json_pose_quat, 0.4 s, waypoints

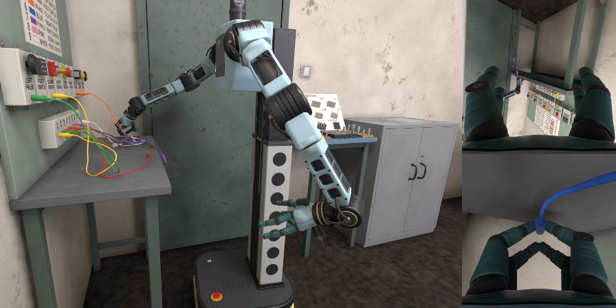R 582 -517 860, 47 -55 -69, 77 64 1, 8, tips 19 -10 129, 19 14 130, -19 5 128, -19 -5 128. L 3 365 724, 64 -67 -39, 68 72 -12, 112, tips 19 66 131, 19 -66 131, -19 -66 131, -19 66 131. Base. Camera 290 1053 1101, -20 -95 -24, -98 20 2
{"right": {"position": [0.582, -0.517, 0.860], "rotation": [0.359, 0.390, 0.832, -0.164], "gripper": 0.008, "thumb": [0.019, -0.010, 0.129], "index": [0.019, 0.014, 0.130], "middle": [-0.019, 0.005, 0.128], "ring": [-0.019, -0.005, 0.128]}, "left": {"position": [0.003, 0.365, 0.724], "rotation": [0.492, 0.275, 0.787, -0.251], "gripper": 0.112, "thumb": [0.019, 0.066, 0.131], "index": [0.019, -0.066, 0.131], "middle": [-0.019, -0.066, 0.131], "ring": [-0.019, 0.066, 0.131]}, "base": [0.000, 0.000, 0.000]}

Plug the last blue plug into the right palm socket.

{"right": {"position": [0.582, -0.517, 0.846], "rotation": [0.360, 0.389, 0.832, -0.163], "gripper": 0.000, "thumb": [0.019, 0.012, 0.116], "index": [0.019, -0.021, 0.106], "middle": [-0.019, -0.024, 0.106], "ring": [-0.019, 0.023, 0.107]}, "left": {"position": [0.002, 0.365, 0.724]}, "base": [0.000, 0.000, -0.001]}
